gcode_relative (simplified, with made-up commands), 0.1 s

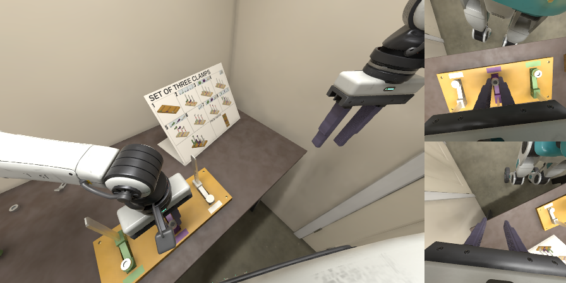R 339 -370 1068, 0 0 -100, 15 99 0, 50. L 286 62 900, 0 0 -100, -44 90 0, 21. Base. Camera 149 -18 1337, 68 -15 -72, -22 -97 0

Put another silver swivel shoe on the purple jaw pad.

T2 G91 G1 X0.1 Y0.1 Z-6.1 A0.0 B0.0 C0.0 S0.0
